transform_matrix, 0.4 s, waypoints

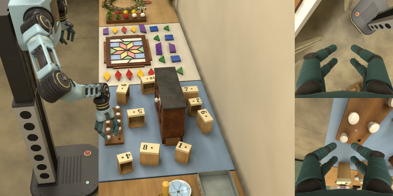R 309 -348 72, 11 -27 -96, 93 36 1, 31, tips 19 -24 131, 19 24 131, -19 24 131, -19 -23 131. L 90 423 136, 7 -7 -99, -72 -70 0, 30, tips 19 23 131, 19 -23 131, -19 -23 131, -19 23 131. Base. Camera 345 -1480 1215, 10 76 -64, 99 -13 0
right matrix: -0.342 0.933 0.110 0.309 0.893 0.360 -0.271 -0.348 -0.292 0.006 -0.956 0.072; gripper: 0.031; thumb: 0.019 -0.024 0.131; index: 0.019 0.024 0.131; middle: -0.019 0.024 0.131; ring: -0.019 -0.023 0.131
left matrix: 0.694 -0.716 0.071 0.090 -0.713 -0.698 -0.073 0.423 0.102 0.000 -0.995 0.136; gripper: 0.030; thumb: 0.019 0.023 0.131; index: 0.019 -0.023 0.131; middle: -0.019 -0.023 0.131; ring: -0.019 0.023 0.131
base: 0.000 0.000 0.000

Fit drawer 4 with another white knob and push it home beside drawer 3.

right matrix: -0.345 0.933 0.101 0.310 0.893 0.359 -0.270 -0.349 -0.289 -0.003 -0.957 0.052; gripper: 0.032; thumb: 0.018 -0.024 0.131; middle: -0.019 0.022 0.131; ring: -0.019 -0.022 0.131
left matrix: 0.694 -0.716 0.070 0.091 -0.713 -0.698 -0.073 0.423 0.101 0.001 -0.995 0.136; gripper: 0.031; index: 0.019 -0.024 0.131; middle: -0.019 -0.024 0.131; ring: -0.019 0.024 0.131
